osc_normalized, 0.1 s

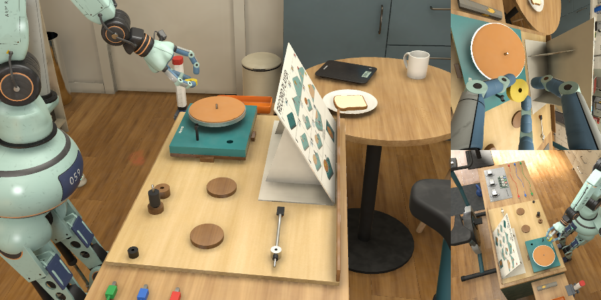R 400 188 228, 69 29 -67, 68 -57 45, 32, tips 0 -27 147, 15 9 144, -24 15 147. Base. Camera 760 -1206 869, -16 83 -53, 99 16 -5

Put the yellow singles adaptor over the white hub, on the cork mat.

[0.069, 0.091, -0.081, 0.042, -0.013, 0.009, 0.77, 0.000, 0.000, 0.000, 0.000, 0.000, 0.000, -0.006, 0.000, -0.001, 0.000, 0.000, 0.000]
